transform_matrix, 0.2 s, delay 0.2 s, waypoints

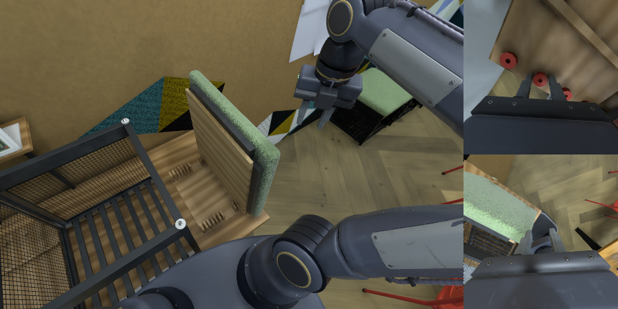R 289 -327 526, 3 0 -100, -64 -77 -2, 36. L 92 609 25, 0 0 -100, 67 -74 0, 36. Base. Camera 38 -26 881, 53 -22 -82, -38 -92 0
right matrix: 0.766 -0.642 0.030 0.289 -0.642 -0.766 -0.004 -0.327 0.026 -0.016 -1.000 0.526; gripper: 0.036
left matrix: 0.743 0.669 0.000 0.092 0.669 -0.743 -0.002 0.609 -0.001 0.002 -1.000 0.025; gripper: 0.036
base: 0.000 0.000 0.000

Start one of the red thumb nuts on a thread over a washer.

right matrix: 0.766 -0.642 0.030 0.289 -0.642 -0.766 -0.004 -0.328 0.025 -0.016 -1.000 0.526
left matrix: 0.743 0.669 0.000 0.092 0.669 -0.743 -0.001 0.610 -0.001 0.001 -1.000 0.024; gripper: 0.024
base: 0.000 0.000 -0.001
